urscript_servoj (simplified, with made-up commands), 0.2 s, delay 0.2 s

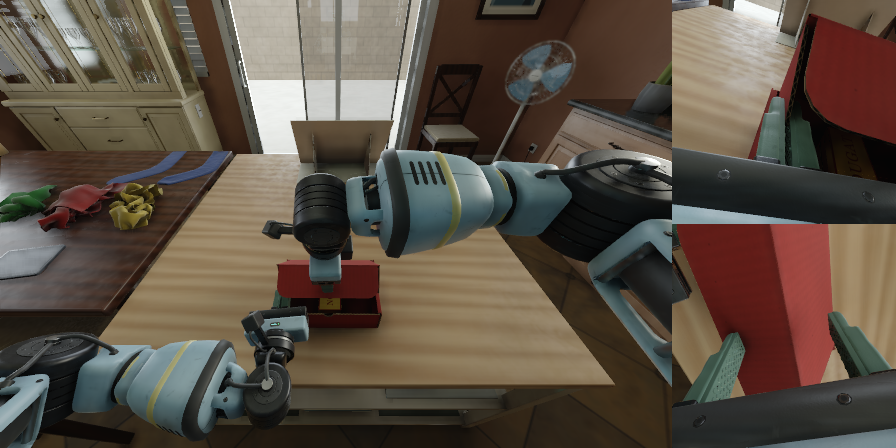R joints 124 11 -95 103 77 -85 0, 486 18 185, 31 0 -95, 95 4 31, 75. L joints 79 33 -100 122 -38 -99 101, 491 118 110, 99 7 -10, 7 -100 6, 2. Torso joints 389. Base. Head 0 42. Camera 204 0 559, 74 0 -67, 0 -100 0
right: servoj([2.1615, 0.1981, -1.6644, 1.7935, 1.3367, -1.4895, 0.0077])
right: rq_move(81)
left: servoj([1.3781, 0.5726, -1.7532, 2.1342, -0.6717, -1.7213, 1.7638])
left: rq_move(250)
set_torso([0.389])
set_base([0.000, 0.000, 0.0000])
set_head([0.0010, 0.7332])

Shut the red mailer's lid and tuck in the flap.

right: servoj([2.1330, 0.1876, -1.6800, 1.7576, 1.3051, -1.4647, -0.0065])
right: rq_move(80)
left: servoj([1.3822, 0.5690, -1.7469, 2.1388, -0.6527, -1.7259, 1.7469])
left: rq_move(255)
set_head([-0.0008, 0.7337])
